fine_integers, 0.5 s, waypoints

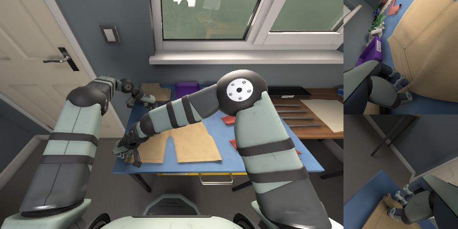R 324 199 834, 0 -1 -100, 4 100 -1, 8, tips 12 23 105, 18 46 106, 3 43 105, -10 46 103. L 604 120 834, 1 0 -100, -25 97 0, 13, tips 13 -25 105, 18 -51 105, 4 -50 105, -10 -47 102. Base. Head 0 49. Camera 131 0 1329, 66 0 -75, 0 -100 0
32450,19886,83365,-637,-31392,143,828,1151,2348,10496,1765,4566,10597,343,4307,10534,-1044,4563,10257,60398,12000,83418,-3903,31117,-17,1265,1312,-2517,10494,1760,-5132,10519,363,-4953,10522,-1042,-4659,10241,0,0,0,7,8493

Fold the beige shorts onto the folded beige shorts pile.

32449,19889,83057,-788,-31390,143,51,1548,5188,9447,1629,2794,9911,435,3318,10153,-1048,3838,10215,60398,12200,83218,-4056,31126,73,0,1263,-3019,10432,1762,-4243,10551,359,-4036,10570,-1043,-3906,10246,2,-5,0,157,8544
